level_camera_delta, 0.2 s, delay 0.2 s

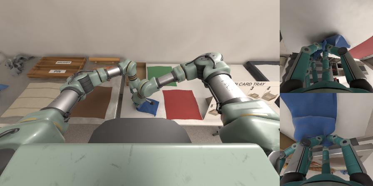R -30 619 318, -27 95 14, -78 -14 -61, 4, tips 0 -13 148, 10 4 147, -6 1 148. L -11 619 384, 23 94 -27, 57 10 81, 4, tips 0 3 146, 10 -10 147, -10 -9 147. Base. Head 0 57. Camera 1494, 0 84 54, 100 0 0

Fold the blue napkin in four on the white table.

R516494494501501508501t500516492i481491488m521490486 L516495494499500505496t500487493i483515489m515512490 B500500500
